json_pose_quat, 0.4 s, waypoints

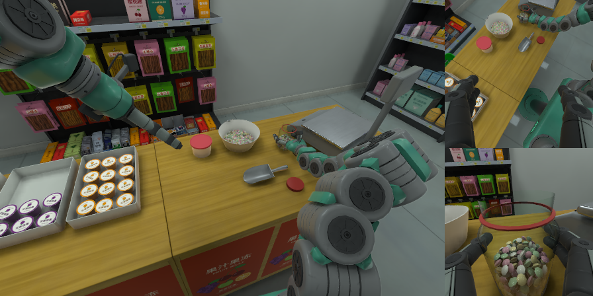R 769 -501 59, 99 1 -17, 1 -100 -1, 85, tips 0 -53 146, 12 49 147, -12 49 147. L 401 55 445, 27 -45 -85, -81 -59 5, 126, tips 0 75 145, 12 -74 147, -12 -74 147. Camera 32 -17 699, 73 -16 -66, -21 -98 0
{"right": {"position": [0.769, -0.501, 0.059], "rotation": [0.006, -0.765, -0.003, -0.644], "gripper": 0.085, "thumb": [0.000, -0.053, 0.146], "index": [0.012, 0.049, 0.147], "middle": [-0.012, 0.049, 0.147]}, "left": {"position": [0.401, 0.055, 0.445], "rotation": [0.146, 0.861, -0.429, 0.232], "gripper": 0.126, "thumb": [0.000, 0.075, 0.145], "index": [0.012, -0.074, 0.147], "middle": [-0.012, -0.074, 0.147]}}

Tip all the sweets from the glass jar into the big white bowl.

{"right": {"position": [0.785, -0.502, 0.058], "rotation": [0.000, -0.760, -0.001, -0.650], "gripper": 0.079, "thumb": [0.000, -0.049, 0.145], "index": [0.012, 0.048, 0.147], "middle": [-0.012, 0.048, 0.147]}}
